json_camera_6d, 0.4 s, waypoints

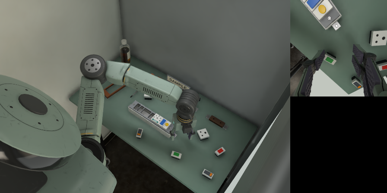R 154 166 1164, 1 60 80, 98 -17 12, 62. Base. Camera 1130, -1 -60 -80
{"arm": {"position": [0.154, 0.166, 1.164], "rotation": [-0.213, -0.780, 0.589, 0.977, -0.175, 0.122], "gripper": 0.062}, "base": [0.000, 0.000, 0.000]}

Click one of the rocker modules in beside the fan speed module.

{"arm": {"position": [0.227, 0.232, 1.113], "rotation": [0.282, -0.768, 0.576, 0.959, 0.219, -0.178], "gripper": 0.062}, "base": [0.000, 0.000, 0.000]}
